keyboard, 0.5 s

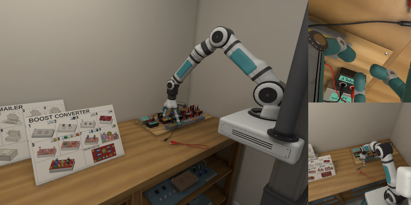R 135 446 1134, 0 100 6, -99 1 -12, 30, tips 0 -22 132, 112 -36 130, 13 19 133, -14 19 132, -113 -37 129. Base. Camera 570, 1 28 96, 100 -4 0

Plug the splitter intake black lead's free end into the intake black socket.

> a26 f64 s80 k3 e42 j1 x6 thumb 0 1 1 index 1 0 0 middle -1 -1 1 ring 1 -1 1 little -1 -1 -1
